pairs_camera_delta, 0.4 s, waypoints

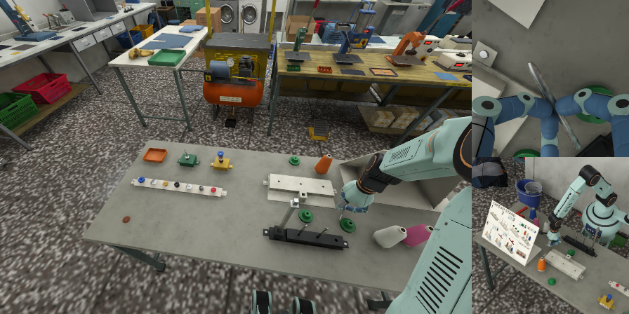R 424 195 683, 0 65 76, -9 76 -64, 3, tips 0 -7 133, 12 8 133, -7 3 133. Base. Camera 1483, 0 -65 -76

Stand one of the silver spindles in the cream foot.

position x=-91 y=-28 z=-91 rotation rx=-0.3 ry=-26.0 rz=+4.0 grip=-3 thumb thumb_x=+0 thumb_y=+5 thumb_z=-4 index index_x=-7 index_y=-5 index_z=-5 middle middle_x=+6 middle_y=-3 middle_z=-4 | base forward=+0 left=+0 turn_left=+0.0
